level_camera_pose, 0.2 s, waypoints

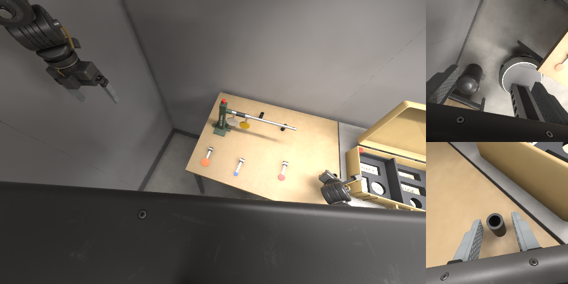R 585 744 210, 59 64 50, 65 -1 -76, 44. L -387 387 377, 0 100 0, 100 0 -7, 110. Camera 776, 0 88 48, 100 0 0
R646686302559564550565499424044 L403597344500600500600500493110

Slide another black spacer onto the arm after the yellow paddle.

R647686303558564550565500424044
